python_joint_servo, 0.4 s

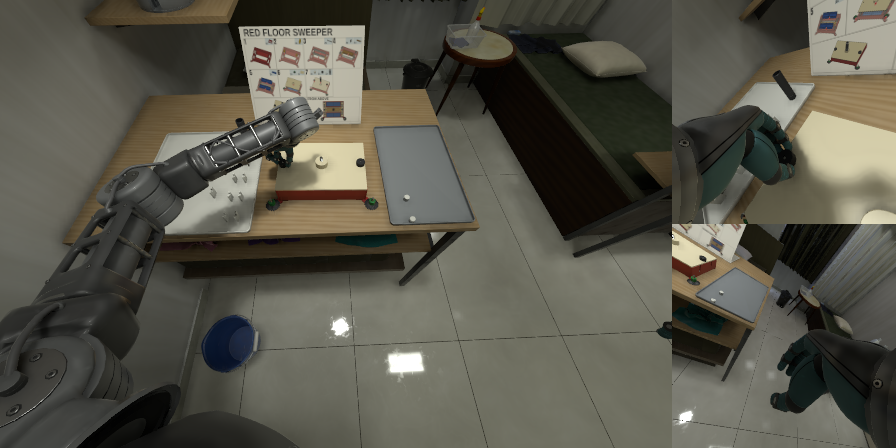R joints 64 97 -50 120 96 -64 8, 451 -409 1077, 0 0 -100, 95 30 0, 36, tips 15 21 124, 24 72 126, 6 72 125, -10 41 66. L joints 64 50 -62 86 39 -113 113, 585 429 916, 1 0 -100, 1 -100 0, 21, tips 13 -29 124, 24 -63 125, 6 -66 125, -10 -41 62. Torso joints 298. Base. Head 29 61. Camera 217 32 1444, 42 23 -88, 49 -87 0
right.servo_j([1.123, 1.701, -0.864, 2.100, 1.669, -1.125, 0.144])
right.gripper.move(0.036)
right.move_thumb(0.015, 0.021, 0.124)
right.move_index(0.024, 0.072, 0.126)
right.move_middle(0.006, 0.072, 0.125)
right.move_ring(-0.010, 0.041, 0.066)
left.servo_j([1.120, 0.871, -1.088, 1.497, 0.678, -1.970, 1.971])
left.gripper.move(0.021)
left.move_thumb(0.013, -0.029, 0.124)
left.move_index(0.024, -0.063, 0.125)
left.move_middle(0.006, -0.066, 0.125)
left.move_ring(-0.010, -0.041, 0.062)
torso.move(0.298)
base.move(0.000, 0.000, 0.000)
head.move(0.509, 1.071)

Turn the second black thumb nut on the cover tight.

right.move_middle(0.006, 0.073, 0.125)
right.move_ring(-0.010, 0.040, 0.065)
left.servo_j([1.120, 0.872, -1.087, 1.495, 0.680, -1.972, 1.971])
left.gripper.move(0.037)
left.move_thumb(0.014, -0.020, 0.124)
left.move_index(0.024, -0.072, 0.125)
left.move_middle(0.006, -0.073, 0.125)
left.move_ring(-0.010, -0.040, 0.065)
